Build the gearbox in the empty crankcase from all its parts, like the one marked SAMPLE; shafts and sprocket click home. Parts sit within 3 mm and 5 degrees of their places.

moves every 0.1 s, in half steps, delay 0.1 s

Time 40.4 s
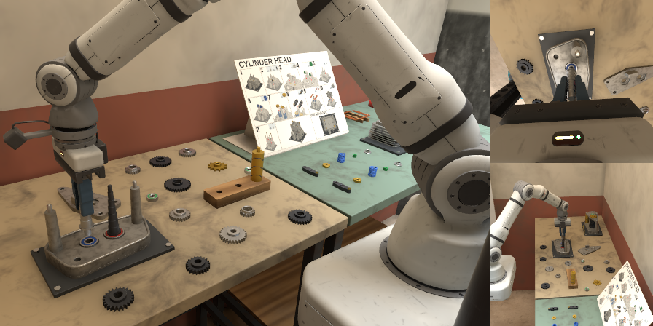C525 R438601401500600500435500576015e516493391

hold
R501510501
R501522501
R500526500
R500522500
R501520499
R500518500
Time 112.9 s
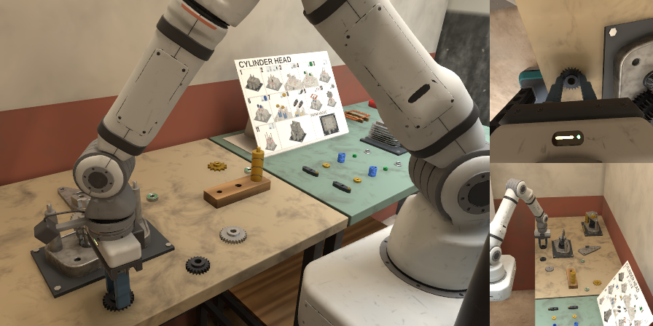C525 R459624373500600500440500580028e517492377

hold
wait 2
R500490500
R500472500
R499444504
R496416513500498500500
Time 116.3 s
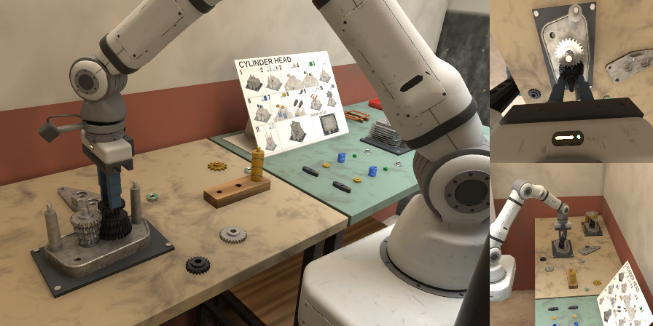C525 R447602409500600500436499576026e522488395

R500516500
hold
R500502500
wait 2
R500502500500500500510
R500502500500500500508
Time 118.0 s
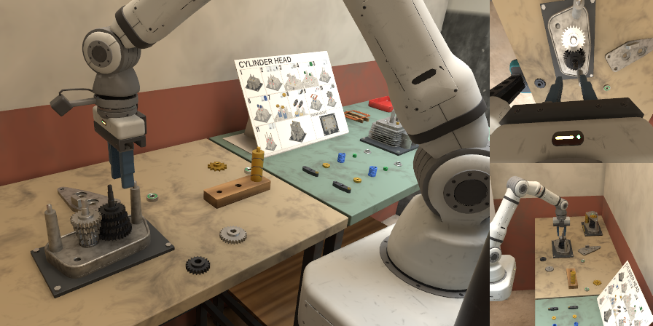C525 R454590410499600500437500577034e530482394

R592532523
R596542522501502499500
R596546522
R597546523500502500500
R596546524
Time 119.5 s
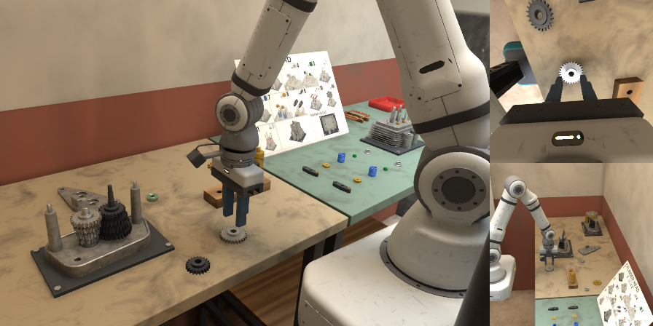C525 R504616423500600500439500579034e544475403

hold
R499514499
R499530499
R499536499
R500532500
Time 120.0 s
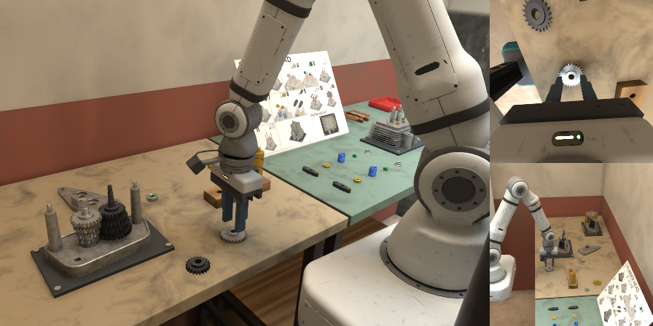C525 R503620423500600500439500579034e541477404

R500522500
R500512500
R500506500
hold
hold
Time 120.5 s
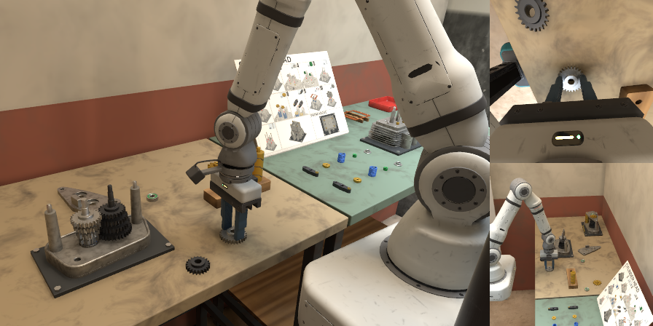C525 R503624423500600500439500579034e537480407

R501502499500500500482
hold
hold
hold
hold
hold
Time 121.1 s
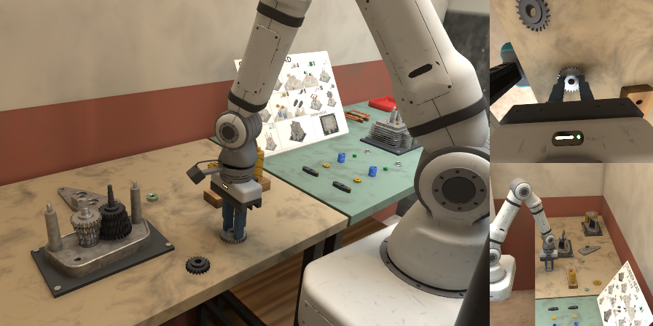C525 R503624423500600500439500579026e537480407

R499492501
R499474501
R493446498
R483420494
R466410488500498500500
R447412482
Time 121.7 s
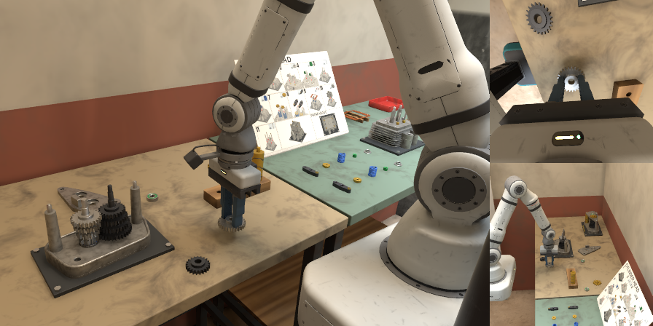C525 R502614422500600501439499579026e545475402

R428426477
R413442473
R404456470500498500500
R402464467
R402466467
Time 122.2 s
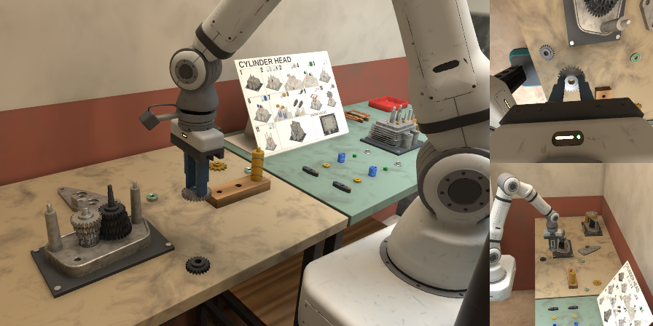C525 R482596416500600501438500578026e547473395

R400466468499498501500
R400466468
R400468468
R403468469
R410470470
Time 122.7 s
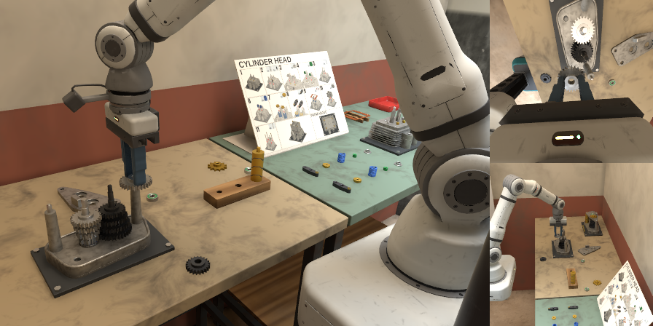C525 R456587407500600500437500578026e534479392

R424484473500498500500
R444504482
R465522489
R482530495500500503500
R494530497
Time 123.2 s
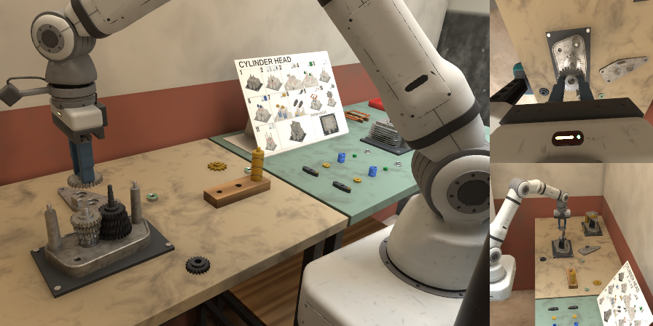C525 R439585401501600500436500577026e522487391

R499520499
R500510500
hold
hold
hold
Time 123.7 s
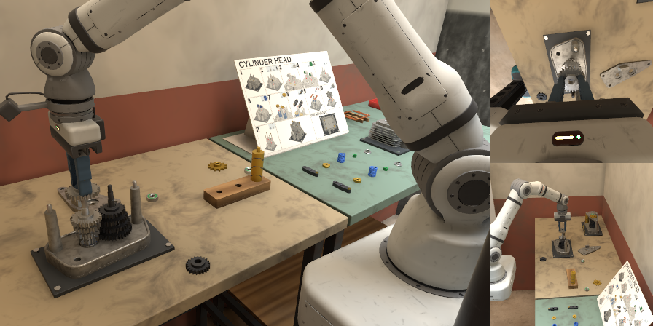C525 R438590401500600500436499577026e520489391

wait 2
R501514499
R501528499
R500532500
R500524500
R500514500
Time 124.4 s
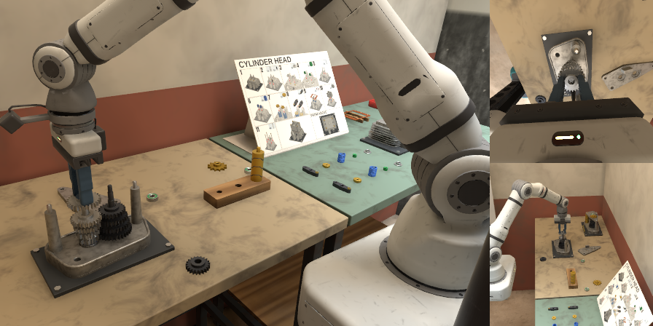C525 R438596401500600500436500577026e519490391

R500508500
R500510500
R500514500
R501516499
R501514499
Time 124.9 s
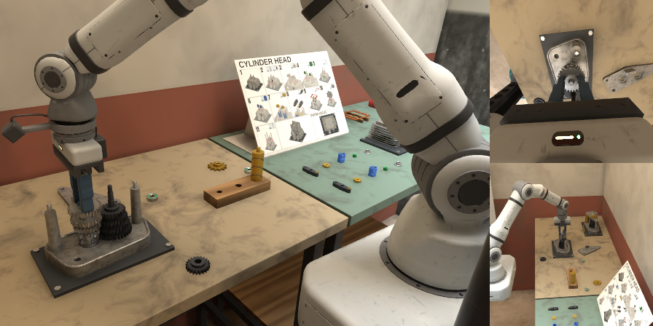C525 R437599401500600500436500577026e517492391

R500508500
hold
hold
R500502500500500500510
R500502500500500500508
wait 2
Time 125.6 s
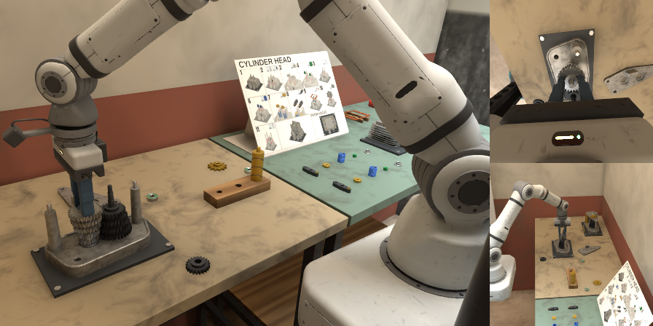C525 R438601401500600500436500577028e516493391

hold
hold
R500492500
R501474501
R506454500500498500500
R516440499500496500500
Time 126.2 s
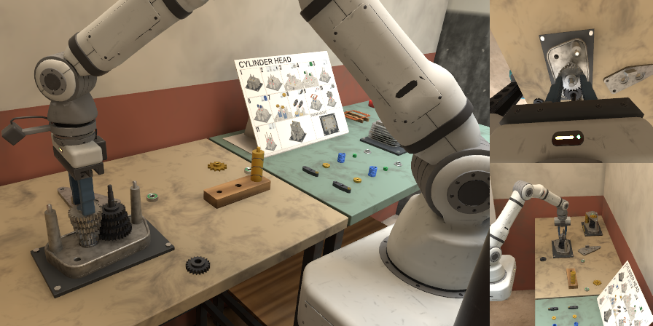C525 R438599401500600500436500577034e517492391

R530446496500496500500
R545462495500496500500
R564486494500496500500
R581508494500496500500
R593522493500496500500
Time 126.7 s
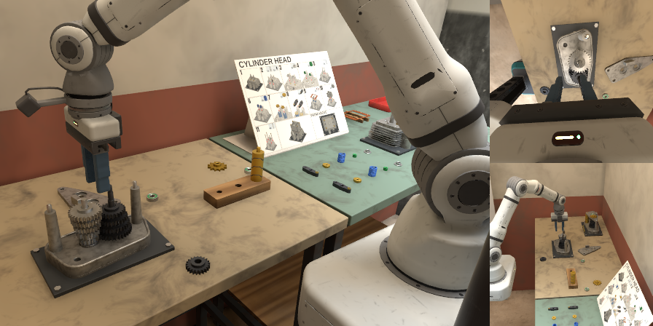C525 R447588400499600500433499575034e528483390

R599528493500496497500
R601532492500496497500
R601532492500496500500
R595536492500496500500
R585546493500496500500
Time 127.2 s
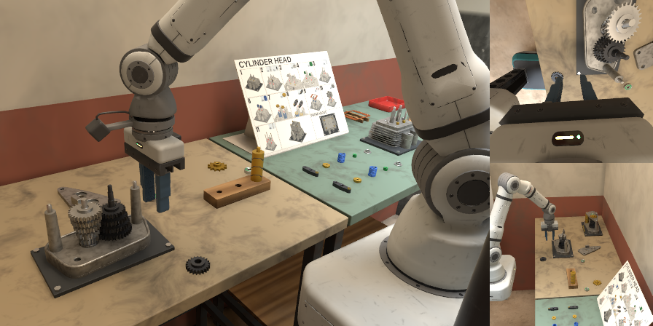C525 R473595398500600500431499572034e542474388

R565560496499496499500
R544568497499494499500
R526564498
R513552499501498499500
R503534500
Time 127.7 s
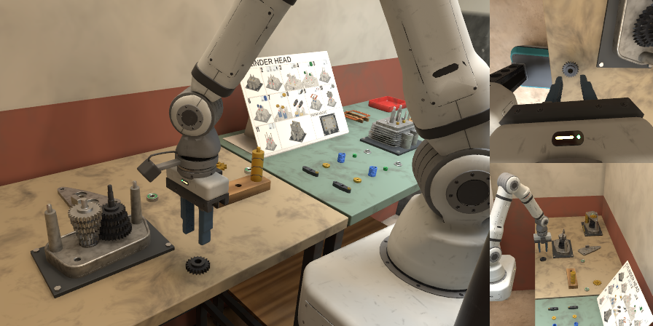C525 R488611397500600500428500569034e540475389

R500520500
R500508500
hold
hold
R500500500
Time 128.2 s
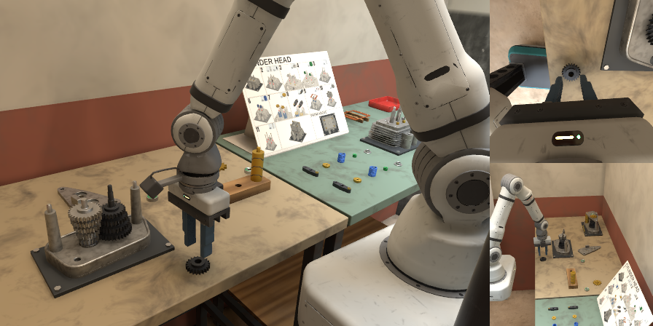C525 R488616397500600500428500569034e536477390

hold
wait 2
R500514500
R500530500
R500536500
R500532500
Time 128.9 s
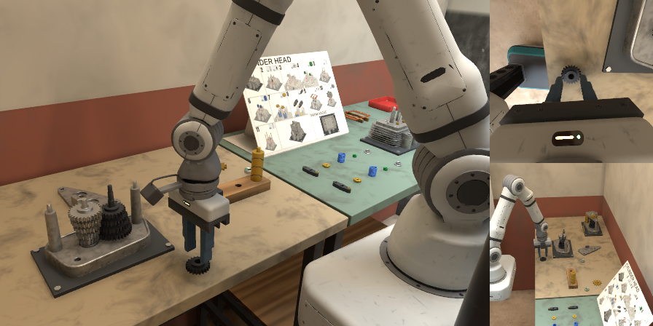C525 R488620397500600500428500569034e533479390

R501522499
R501512499
R500506500
hold
hold
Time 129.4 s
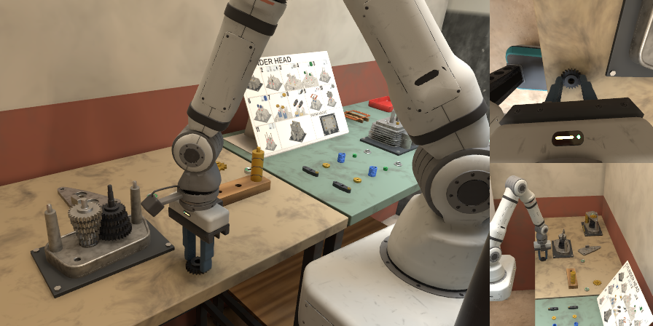C525 R488624397500600500428500569034e529482391

R500502500500500500481
hold
hold
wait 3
R500494500
R500476500
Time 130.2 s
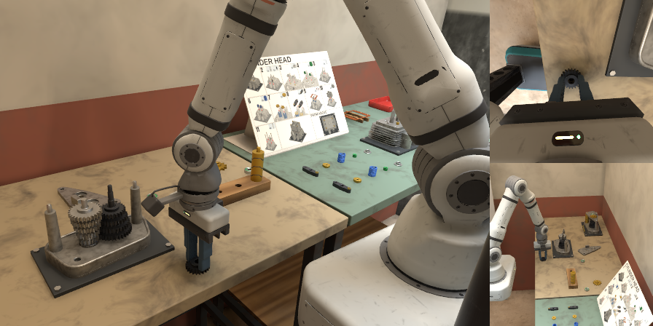C525 R488624397500600501428500569026e529482391

R496450501500502500500
R489426503500504500500
R474414508500504500500
R459414512500506500500
R442422517500506500500
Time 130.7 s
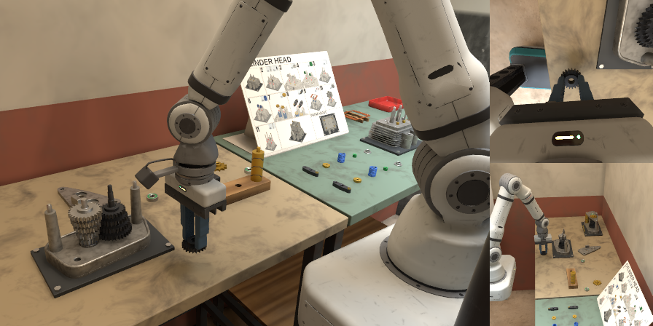C525 R486610398500600501429499570026e539475389

R428432520500506500500
R418444524500506500500
R412454524500506500500
R410458525500504500500
R410460525500504500500
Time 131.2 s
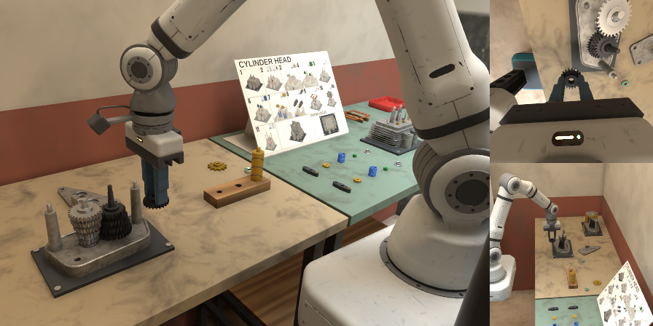C525 R467593403500600500433500574026e539476391

R422464523
R437472519500504503500
R457484513
R476502507500502500500
R489512503
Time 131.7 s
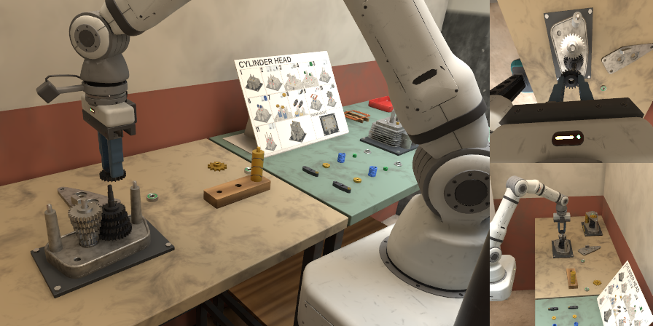C525 R448585408500600500436500576026e530482393

R494512500
R500506500
R501504499
hold
hold
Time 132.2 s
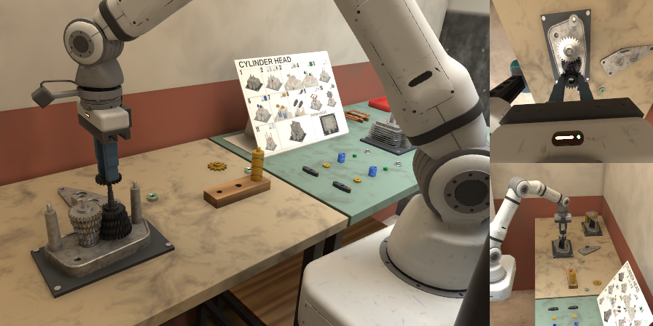C525 R447587409500600500436500577026e527484394

hold
hold
R501514501500502500500
R501530501
R500542500
R500540500
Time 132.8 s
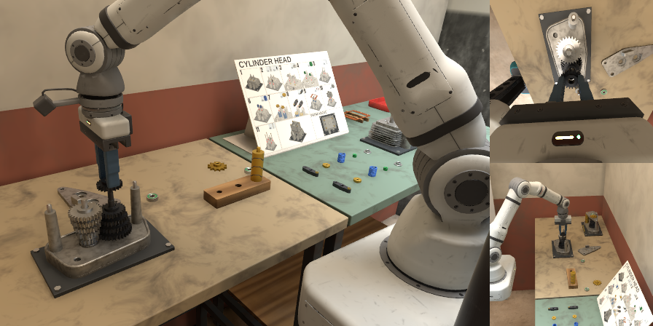C525 R447592409500600500436500577026e526485394

R501530499
R500518500
R500514500
R500514500
R500516500
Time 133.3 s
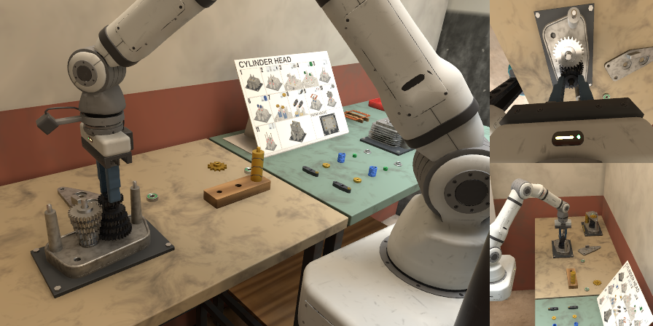C525 R447598409500600500436500577026e523487395

R500514500
R501510499
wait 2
R500502500500500500500
hold
R500502500500500500519
hold
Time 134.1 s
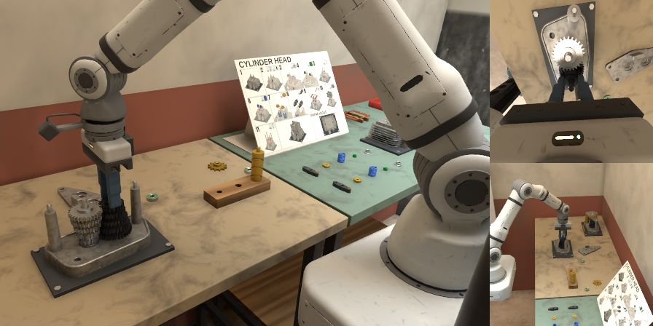C525 R447601409500600500436500577026e522488395

hold
hold
hold
hold
R500498500
R501480501500498500500
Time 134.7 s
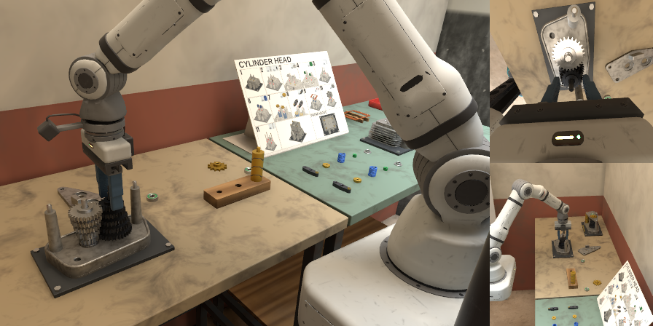C525 R447601409500600500436500577045e522488395

R503460503500494500500
R514450512500488500500
R526454525500480500500
R544470543500476500500
R561486561500474500500
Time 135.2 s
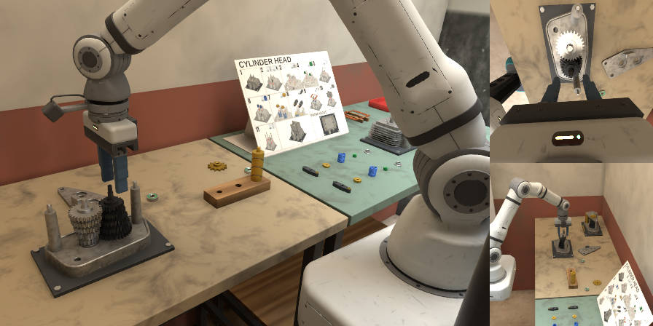C525 R450592411500600500430500571045e527484395

R574496573500472500500
R581498578500472500500
R583500581500470500500
R583500581501470499500
R583500581500470497500
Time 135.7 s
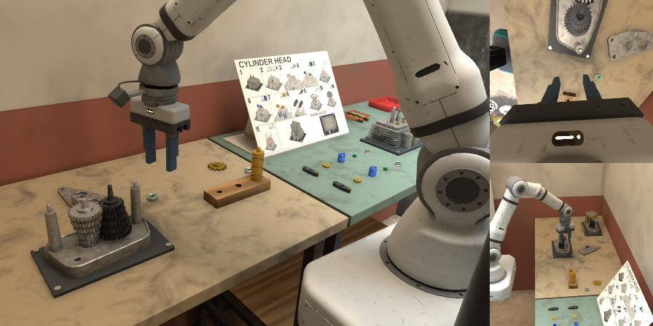C525 R468590430499600500414499551045e540477402

R581500581501470499500
R581498581500470500500
R582500579500470500500
R582500579501470499500
R581500581501470499500
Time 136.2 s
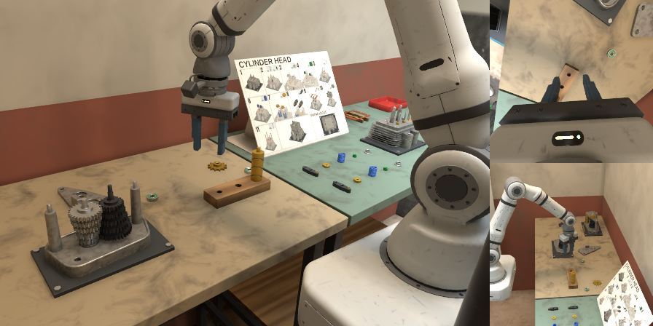C525 R490590452499600500403499526045e550474409

R582500582501470499500
R581500581501472499500
R569500569501474499500
R556502555501478499500
R538510536500484500500
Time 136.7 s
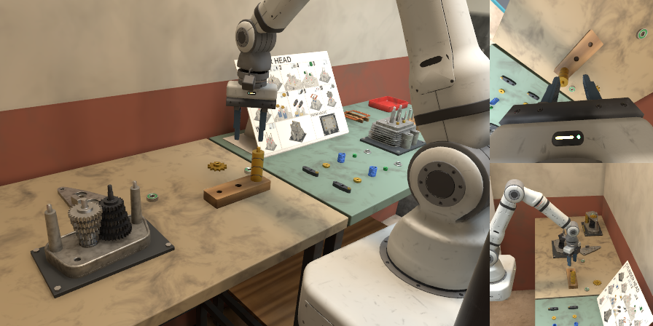C525 R511590473500600500400500500045e558474416

R519516520500490500500
R507516507
R501514501
hold
hold
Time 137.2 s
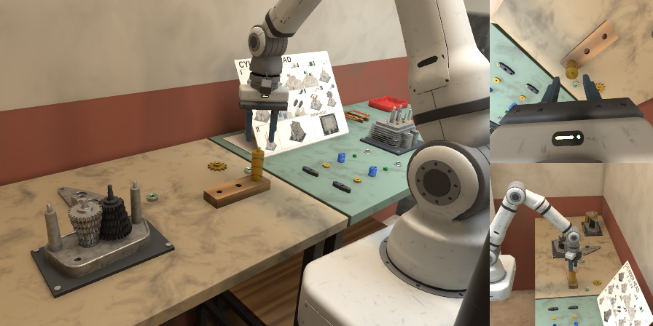C525 R516594478500600500400500491045e559475420

hold
R499516499
R499536499
R499554499
R499558499
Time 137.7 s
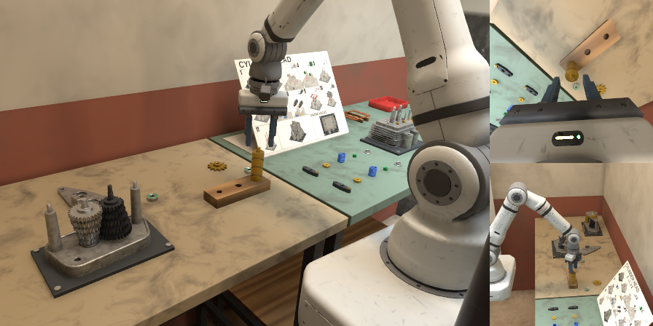C525 R516598478500600500400500492045e558476422

R500548500
R500534500
R501516499
hold
hold
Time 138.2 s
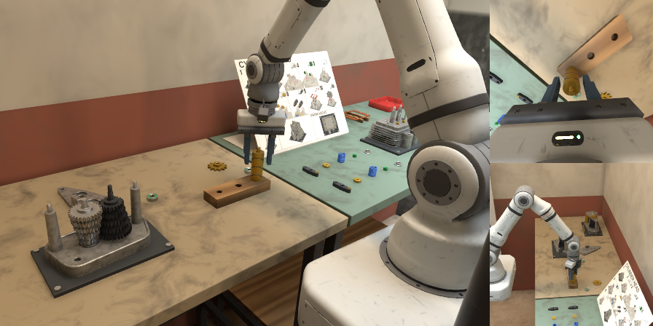C525 R516608478500600500400500492045e554481427

R500500500
hold
R500500500500500500475
hold
hold
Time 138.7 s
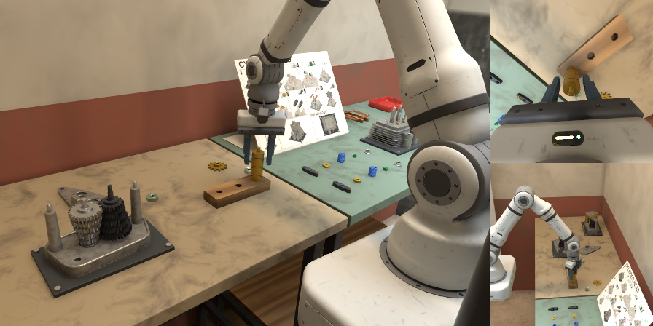C525 R516609478500600500400500492045e554481427

hold
hold
hold
R500490500
R500472500
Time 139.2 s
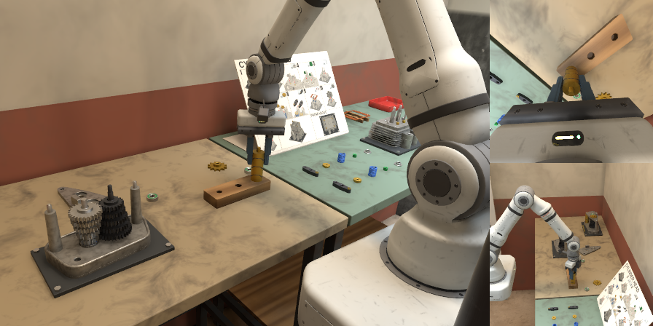C525 R516608478500600500400500492030e554481427

R500458500
R499452499
R490460490
R478472474
R461480457
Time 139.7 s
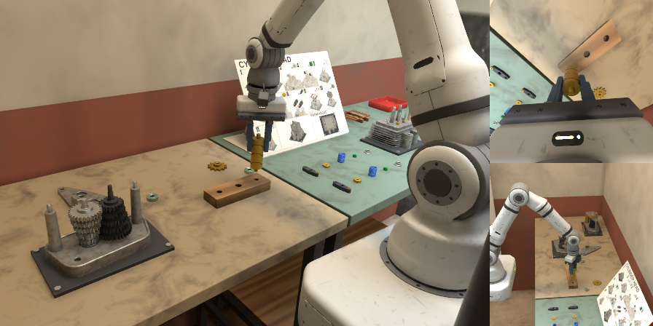C525 R515599476500600500400500491030e557477422

R446480438
R436476428
R431474422
R431476420
R431476420
